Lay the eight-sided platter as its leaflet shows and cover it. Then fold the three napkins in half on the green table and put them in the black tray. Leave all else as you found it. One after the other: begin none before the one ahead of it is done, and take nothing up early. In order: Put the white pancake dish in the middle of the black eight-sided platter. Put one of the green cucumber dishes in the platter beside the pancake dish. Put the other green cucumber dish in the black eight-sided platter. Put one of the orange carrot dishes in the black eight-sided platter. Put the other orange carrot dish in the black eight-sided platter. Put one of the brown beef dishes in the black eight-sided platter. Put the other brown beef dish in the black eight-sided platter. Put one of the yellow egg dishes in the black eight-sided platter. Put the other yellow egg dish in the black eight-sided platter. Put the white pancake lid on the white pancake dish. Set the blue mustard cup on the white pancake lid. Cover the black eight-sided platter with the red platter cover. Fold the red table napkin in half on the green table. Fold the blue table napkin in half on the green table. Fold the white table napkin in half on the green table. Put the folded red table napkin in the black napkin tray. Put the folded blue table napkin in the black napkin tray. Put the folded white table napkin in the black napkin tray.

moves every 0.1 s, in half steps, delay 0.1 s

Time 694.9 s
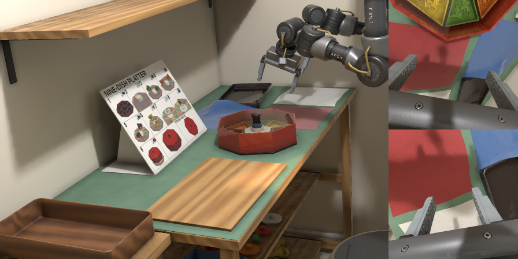C518 R575631807459591495417465544058e671607811 L554631761474591532415463538110e625607697

hold
L501500502500500500493
R503508501501500497500 L502506503499500498500
R504518503501500493500 L504516507495500496475
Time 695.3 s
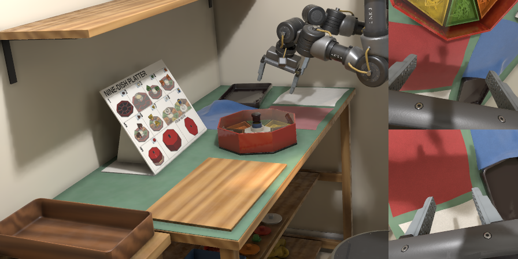C518 R575631807459591495417465544058e671607811 L554631761474591532415463538110e625607697

R506534503502500487500 L511532515492500493500
R509548504502500483500 L514544520487500489469
R512562505503500477500 L517556522483500486500
R511568503502500476497 L518560524482500485485
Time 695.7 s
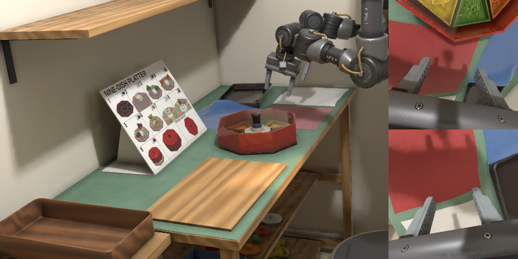C518 R577639807468595497414473544058e669607812 L556639764480595525413471540065e620608695

R511570503503500473500 L518566520481500483500
R512566500503500473500 L514564513481498483500
R508562498502500476500 L512564505482500485500
R505556497502500478500 L508560498483500486500
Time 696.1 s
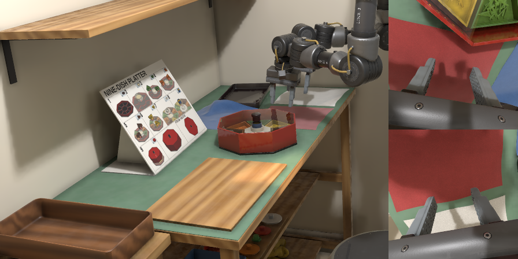C518 R579653808487599499410488543055e664607814 L560652767491599512410486542056e613607700

R505552497502500483500 L505556497484500488500
R503544498502500487500 L503548498488500491500
R503538501501500493500 L503540501492500493500
R500528500500500496500 L502530499
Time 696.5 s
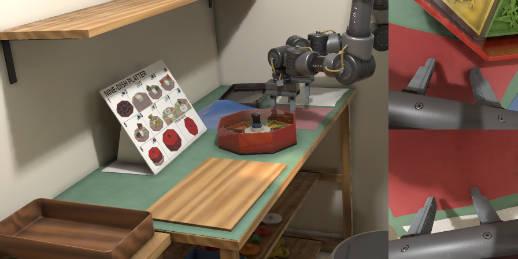C518 R580662807497600500410498543055e659608815 L561662767498600502410497543056e609606704

R502520499 L502520499497500499500
R500510500 L502512499
R500506500 L498506501499500498500
R500502500
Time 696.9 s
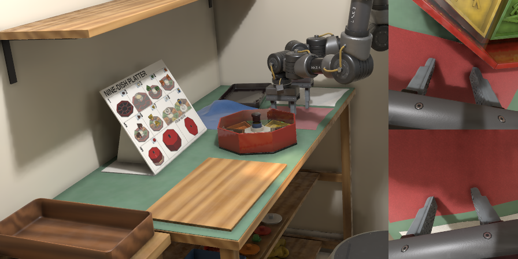C518 R580667807500600500410500543055e657608815 L561667767499600500410500543056e608606705

L500500500
R500498500499500498500
hold
R500500500
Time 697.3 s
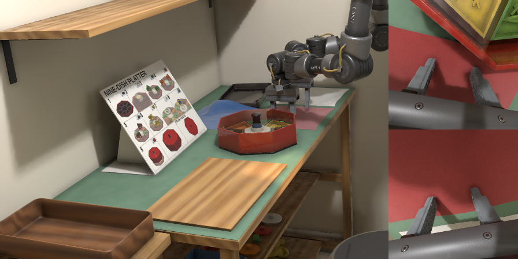C518 R580667807500600500410500543055e657608815 L561667767500600500410500543056e608606706

hold
hold
R500502500 L500502500
R500504500 L500506500
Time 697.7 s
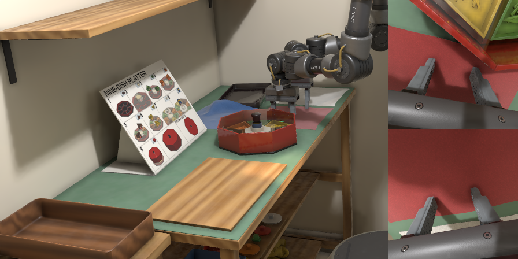C518 R580667807500600500410500543055e657608815 L561667767500600500410500543056e608606706

R500506500 L500506500
R500506500 L500506500
R500506500 L500504500
R500506500 L500506500
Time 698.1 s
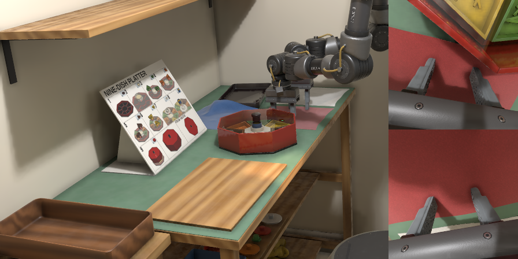C518 R580668807500600500410500543055e657608815 L561669767500600500410500543056e608606706

R500506500 L500506500
R500506500500500500496 L500506500500500500495
hold
R500504500
